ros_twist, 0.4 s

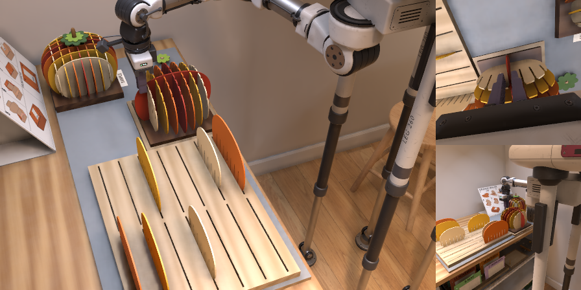R 713 -223 155, 0 0 -100, 1 -100 0, 13. Base. Camera 926 901 1016, -26 -68 -69, -94 35 1

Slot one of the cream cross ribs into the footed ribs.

twist: {linear: {x: -0.029, y: 0.042, z: 0.147}, angular: {x: 0.00, y: 0.00, z: -0.45}}
gripper: {position: 0.013}
cmd_vel: {linear: {x: 0.000, y: 0.000}, angular: {z: 0.000}}
